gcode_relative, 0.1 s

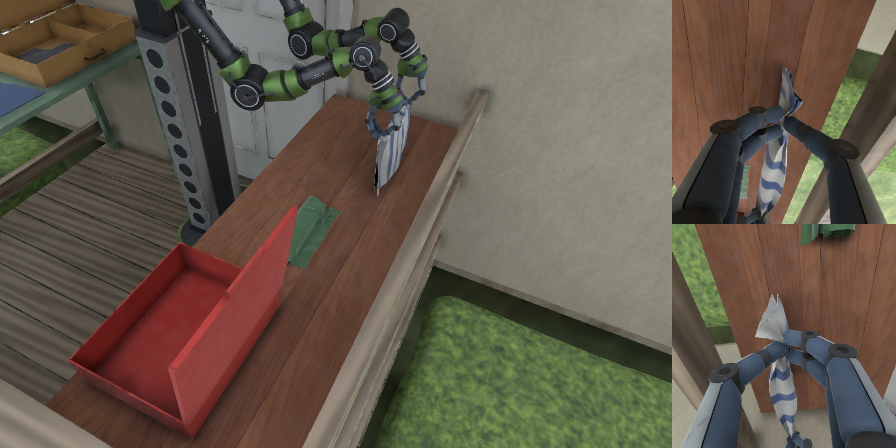R 650 -83 226, 1 0 -100, -100 5 -1, 0, tips 0 -6 142, 12 8 145, -12 8 145. L 659 128 224, 2 0 -100, 99 11 2, 0, tips 0 8 143, 12 -9 145, -12 -7 145. Base. Camera 948 -1111 973, -26 63 -73, 91 42 4

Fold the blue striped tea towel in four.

T1 G91 G1 X-12.7 Y0.0 Z-13.6 A-0.2 B-2.1 C0.0 S0.0
T2 G91 G1 X-13.0 Y0.1 Z-13.1 A0.1 B-2.6 C-0.9 S0.0
